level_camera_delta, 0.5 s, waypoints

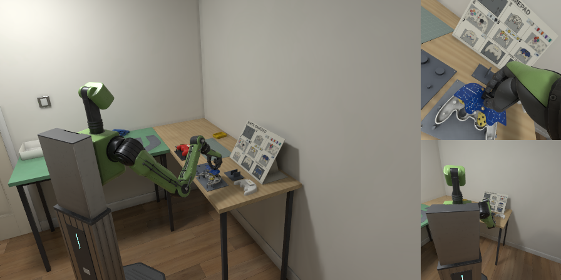R -8 799 1506, 0 100 0, 91 0 41, 11, tips 15 33 124, 24 59 125, 7 59 125, -10 42 56. Base. Camera 892, -2 38 92, 100 4 0

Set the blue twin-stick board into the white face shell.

R500535500499498500489t501517494i498492497m499492496r500500501 B500500500
